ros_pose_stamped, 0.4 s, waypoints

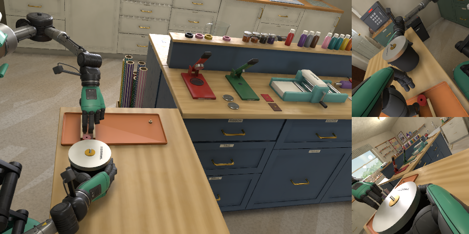R 398 -86 929, -24 94 -26, 97 25 1, 96, tips 15 -13 122, 21 111 122, 4 108 126, -13 107 122, -28 101 103. L 383 104 935, -1 0 -100, -12 99 0, 33, tips 15 -24 124, 23 -71 125, 6 -71 125, -10 -41 66, -21 -39 59. Camera 398 -789 1622, 26 79 -56, 97 -19 17
right_pose: {position: {x: 0.3983, y: -0.0859, z: 0.9293}, orientation: {x: -0.483, y: -0.629, z: -0.376, w: 0.480}}
right_gripper: {position: 0.0960}
right_thumb: {thumb_x: 0.0152, thumb_y: -0.0127, thumb_z: 0.1225}
right_index: {index_x: 0.0205, index_y: 0.1108, index_z: 0.1216}
right_middle: {middle_x: 0.0038, middle_y: 0.1080, middle_z: 0.1258}
right_ring: {ring_x: -0.0128, ring_y: 0.1072, ring_z: 0.1220}
right_little: {little_x: -0.0280, little_y: 0.1014, little_z: 0.1033}
left_pose: {position: {x: 0.3834, y: 0.1036, z: 0.9354}, orientation: {x: 0.062, y: -0.998, z: -0.002, w: 0.005}}
left_gripper: {position: 0.0325}
left_thumb: {thumb_x: 0.0150, thumb_y: -0.0235, thumb_z: 0.1239}
left_index: {index_x: 0.0233, index_y: -0.0708, index_z: 0.1255}
left_middle: {middle_x: 0.0060, middle_y: -0.0714, middle_z: 0.1250}
left_ring: {ring_x: -0.0097, ring_y: -0.0405, ring_z: 0.0656}
left_little: {little_x: -0.0214, little_y: -0.0389, little_z: 0.0594}

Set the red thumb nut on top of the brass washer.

right_pose: {position: {x: 0.3982, y: -0.0848, z: 0.9291}, orientation: {x: -0.484, y: -0.628, z: -0.374, w: 0.481}}
right_gripper: {position: 0.0920}
right_thumb: {thumb_x: 0.0141, thumb_y: 0.0143, thumb_z: 0.1255}
right_index: {index_x: 0.0205, index_y: 0.0948, index_z: 0.1267}
right_middle: {middle_x: 0.0044, middle_y: 0.0909, middle_z: 0.1275}
right_ring: {ring_x: -0.0108, ring_y: 0.0932, ring_z: 0.1250}
left_pose: {position: {x: 0.3831, y: 0.1046, z: 0.9318}, orientation: {x: 0.062, y: -0.998, z: -0.001, w: 0.005}}
left_gripper: {position: 0.0357}
left_thumb: {thumb_x: 0.0146, thumb_y: -0.0211, thumb_z: 0.1243}
left_index: {index_x: 0.0233, index_y: -0.0717, index_z: 0.1257}
left_middle: {middle_x: 0.0059, middle_y: -0.0725, middle_z: 0.1253}
left_ring: {ring_x: -0.0097, ring_y: -0.0406, ring_z: 0.0659}
left_little: {little_x: -0.0211, little_y: -0.0390, little_z: 0.0597}
